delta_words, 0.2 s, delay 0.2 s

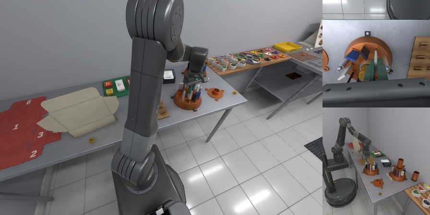R 184 494 555, 0 100 0, -91 0 -42, 5. Base. Head -26 49. Camera 636, 0 76 65, 100 0 0

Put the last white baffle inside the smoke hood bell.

R down 6 tipaway 0 open 1
